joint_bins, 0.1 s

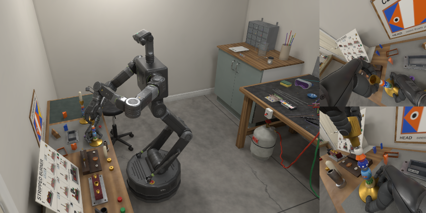R joints 58 0 -80 65 -124 27 -120, 486 239 866, -24 69 -69, 94 34 1, 37, tips 15 11 113, 15 81 113, 6 43 74, -10 40 66, -22 39 60. L joints 89 47 -82 113 54 -105 99, 485 241 1039, 0 0 -100, -76 -65 0, 21, tips 15 -28 124, 24 -65 125, 6 -64 125, -10 -43 56, -22 -42 51. Torso joints 325. Base. Camera 522 1670 1943, -29 -81 -51, -94 34 -1

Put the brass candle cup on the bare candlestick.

128 128 128 128 128 128 128 99 128 128 128 128 128 128 128 128 128 128 128 128 128 128 128 128 128 128 128 128 128 128 18 128 128 128 128 128 128 128 128 128 128 128 128 128 128 128 128 128 128 128
